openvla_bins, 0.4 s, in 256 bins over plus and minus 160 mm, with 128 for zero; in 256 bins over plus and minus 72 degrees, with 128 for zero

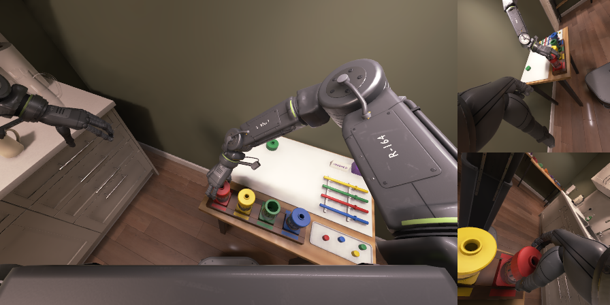R -28 128 623, -1 58 82, -70 58 -41, 67, tips 13 -1 105, 20 79 105, 5 78 105, -8 34 56, -18 33 50. L -389 -33 497, -1 57 82, -97 21 -16, 81, tips 13 10 103, 18 -89 104, 3 -90 105, -11 -90 102, -24 -88 86. Base. Head 0 55. Camera 1557, 0 -57 -82

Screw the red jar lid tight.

129 128 129 128 126 125 209 127 129 128 128 128 128 128 128 128 128 128 128 128 128 128 128 128 128 128 128 128 255 128 128 128 128 128 128 128 128 128 128 128 128 128 128 128 128 128 128 128 128
